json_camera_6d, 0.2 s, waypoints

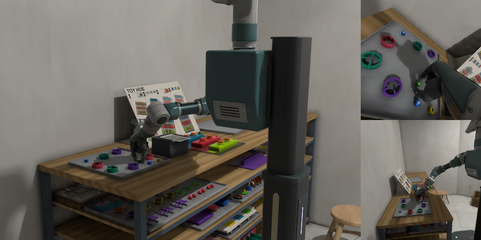R -165 156 1587, 1 98 20, -70 -13 70, 14, tips 15 26 124, 15 67 126, 7 43 74, -10 40 65, -21 39 59. Base. Camera 484, 0 -98 -20
{"arm": {"position": [-0.165, 0.156, 1.587], "rotation": [-0.712, 0.145, -0.687, -0.702, -0.132, 0.700], "gripper": 0.014, "thumb": [0.015, 0.026, 0.124], "index": [0.015, 0.067, 0.126], "middle": [0.007, 0.043, 0.074], "ring": [-0.010, 0.040, 0.065], "little": [-0.021, 0.039, 0.059]}, "base": [0.000, 0.000, 0.000]}

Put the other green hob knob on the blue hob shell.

{"arm": {"position": [-0.164, 0.156, 1.587], "rotation": [-0.712, 0.146, -0.687, -0.702, -0.132, 0.700], "gripper": 0.008, "thumb": [0.015, 0.030, 0.124], "index": [0.015, 0.061, 0.126], "middle": [0.007, 0.043, 0.074], "ring": [-0.010, 0.040, 0.066], "little": [-0.021, 0.039, 0.059]}, "base": [0.000, 0.000, 0.000]}
